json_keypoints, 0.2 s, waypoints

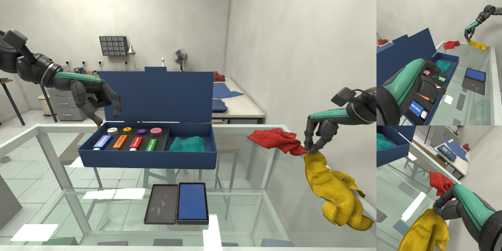R 525 -345 93, -1 9 -100, 99 11 0, 0, tips 14 36 125, 23 49 125, 7 49 126, -10 43 56, -22 42 51. L 523 205 190, -27 -44 -86, -69 71 -14, 28, tips 15 -25 124, 24 -68 125, 6 -68 125, -10 -40 66, -22 -40 59. Base. Head 0 23. Camera 129 0 368, 89 0 -46, 0 -100 0
{"right": {"points": [526.1, -356.6, 212.8, 514.8, -346.4, 93.4, 534.7, -344.1, 93.4], "thumb": [14.3, 36.4, 125.3], "index": [23.1, 48.9, 125.3], "middle": [6.9, 49.4, 126.1], "ring": [-10.4, 43.1, 55.7], "little": [-21.9, 41.7, 50.8]}, "left": {"points": [556.2, 257.9, 293.1, 506.8, 222.4, 186.9, 540.2, 188.3, 193.7], "thumb": [14.9, -25.1, 124.5], "index": [23.5, -68.0, 125.4], "middle": [6.3, -68.4, 125.1], "ring": [-9.8, -40.2, 65.9], "little": [-21.8, -39.5, 59.3]}, "base": [0.0, 0.0, 0.000], "head": [-0.002, 0.402]}

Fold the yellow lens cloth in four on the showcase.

{"right": {"points": [519.7, -355.3, 240.2, 508.6, -340.2, 121.2, 528.5, -338.3, 121.3], "thumb": [16.5, 56.2, 118.4], "index": [20.9, 40.9, 122.3], "middle": [5.5, 40.8, 121.7], "ring": [-10.6, 43.4, 55.4], "little": [-21.2, 40.8, 51.5]}, "left": {"points": [556.3, 257.7, 293.1, 506.9, 222.2, 186.9, 540.3, 188.2, 193.6], "thumb": [14.8, -24.8, 124.5], "index": [23.5, -68.1, 125.4], "middle": [6.3, -68.5, 125.1], "ring": [-9.8, -40.3, 65.5], "little": [-21.4, -39.8, 58.5]}, "base": [0.0, -0.2, 0.000]}
